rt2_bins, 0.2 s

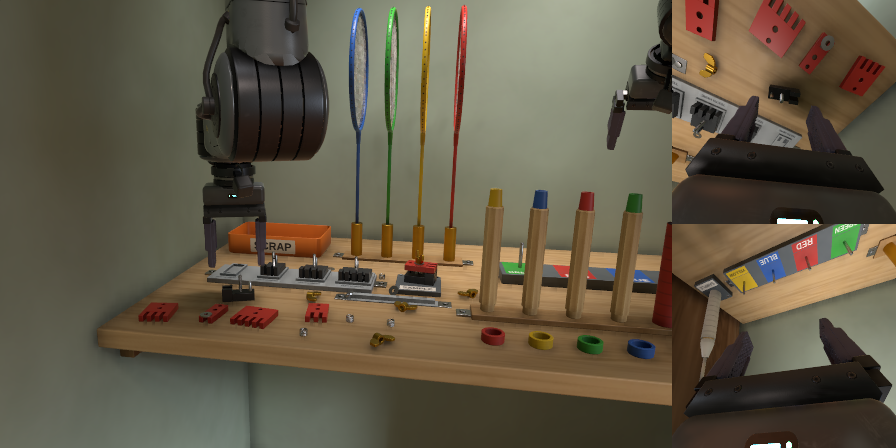R 460 -256 268, 57 -8 -82, 16 99 2, 94. L 325 392 72, 0 0 -100, -34 94 0, 68. Base. Camera -450 80 318, 96 18 -22, 19 -98 1

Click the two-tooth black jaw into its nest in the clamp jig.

0 128 128 128 128 128 128 0 128 128 126 128 128 128 71 128 128 128
